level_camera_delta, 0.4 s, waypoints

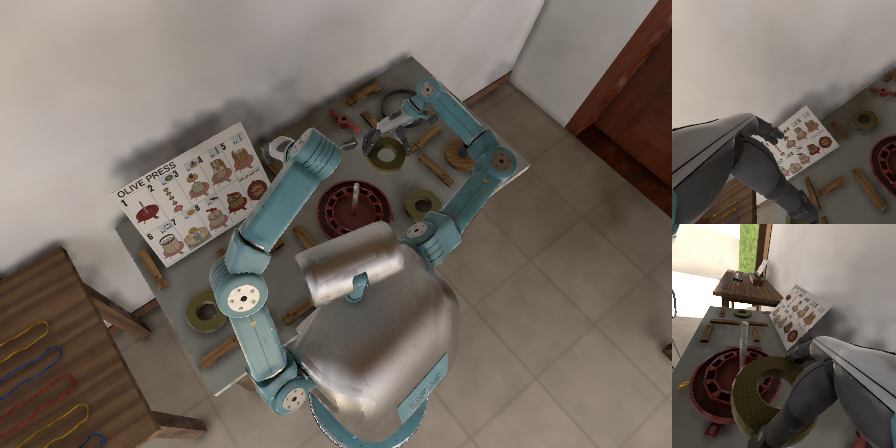R 166 1150 795, -4 89 -45, -100 -4 1, 96, tips 15 -18 120, 22 110 122, 4 109 124. L -88 845 531, 0 100 0, 70 0 -71, 96, tips 15 12 123, 21 -106 124, 4 -106 125. Base. Camera 2107, 1 90 43, 100 -1 0

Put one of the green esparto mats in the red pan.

R450442436497492502500t499506501i499485504m500492501 L500500500
